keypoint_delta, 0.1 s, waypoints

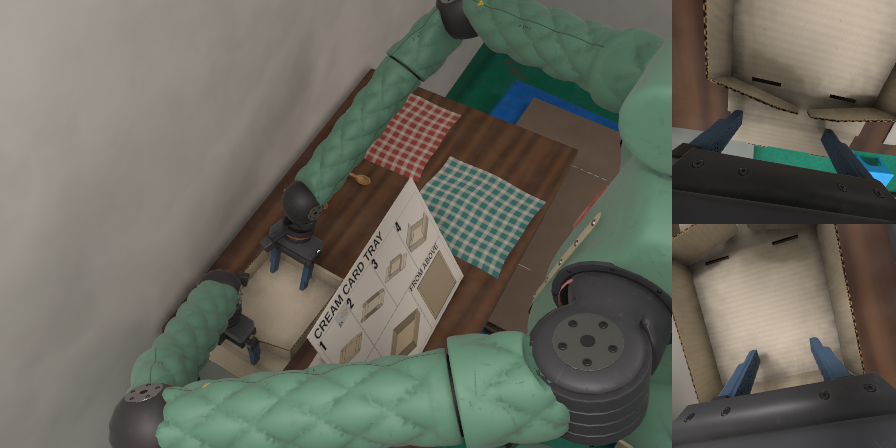R -113 1503 959, -18 95 -25, -82 -1 57, 70. L -227 1508 792, 0 100 0, 82 0 -57, 110. Base. Camera 1534, 0 81 59, 100 1 0

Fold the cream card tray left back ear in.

R500518500500500499501500500 L500501500499501500499500500 B500499500
